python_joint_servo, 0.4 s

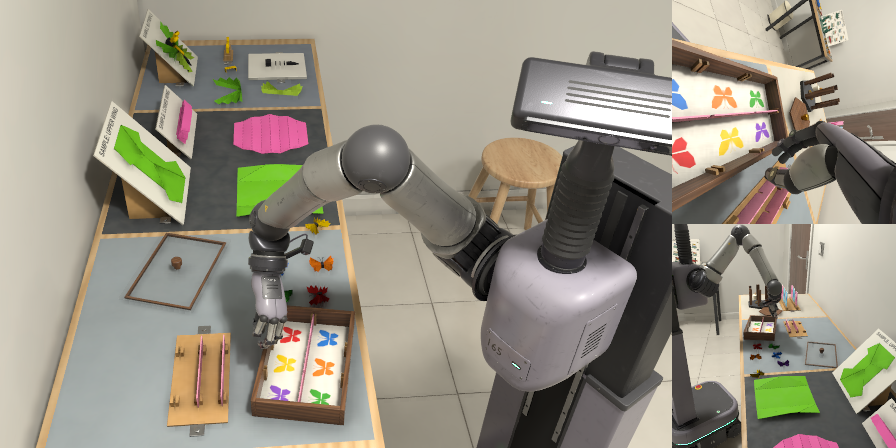R joints 143 1 -50 123 -106 69 2, 368 -316 88, 27 -14 -95, 30 95 -6, 15, tips 12 26 105, 20 53 105, 5 53 106, -8 34 55. Torso joints 672. Base. Camera 766 401 982, -47 -62 -62, -81 59 3
arm.servo_j([2.493, 0.023, -0.878, 2.140, -1.848, 1.210, 0.031])
arm.gripper.move(0.015)
arm.move_thumb(0.012, 0.026, 0.105)
arm.move_index(0.020, 0.053, 0.105)
arm.move_middle(0.005, 0.053, 0.106)
arm.move_ring(-0.008, 0.034, 0.055)
torso.move(0.672)
base.move(0.000, 0.000, 0.000)

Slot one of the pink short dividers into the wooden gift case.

arm.servo_j([2.519, 0.068, -0.871, 2.187, -1.620, 1.140, 0.142])
arm.move_thumb(0.012, 0.025, 0.105)
arm.move_middle(0.006, 0.054, 0.105)
arm.move_ring(-0.008, 0.034, 0.056)
